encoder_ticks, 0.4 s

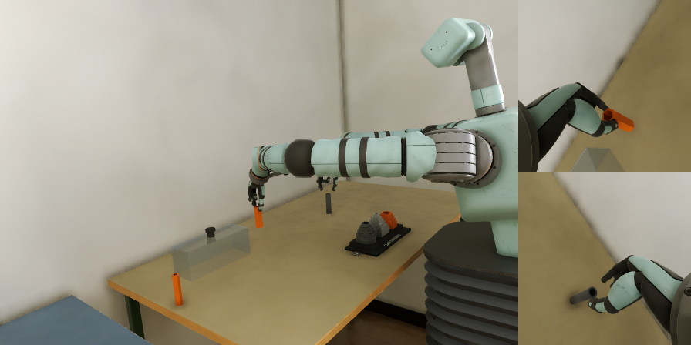R joints 75 55 -56 79 81 -68 47, 678 -221 102, 0 0 -100, 97 23 0, 22, tips 12 15 104, 13 64 105, 5 36 62. L joints 95 43 -82 60 96 -54 39, 723 138 121, 0 -1 -100, -95 32 0, 9, tips 13 -25 104, 13 -57 105, 5 -37 57. Torso joints 177. Base. Camera -160 1089 507, 66 -73 -20, -75 -66 -8
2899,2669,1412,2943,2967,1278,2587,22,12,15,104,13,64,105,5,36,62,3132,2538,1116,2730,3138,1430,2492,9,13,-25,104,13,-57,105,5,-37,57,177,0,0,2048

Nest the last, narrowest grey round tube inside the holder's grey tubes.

2900,2668,1412,2941,2967,1277,2586,22,13,15,104,13,64,105,5,36,62,3178,2597,1126,2953,3151,1368,2591,0,13,-33,102,14,-47,103,5,-37,55,177,0,0,2048
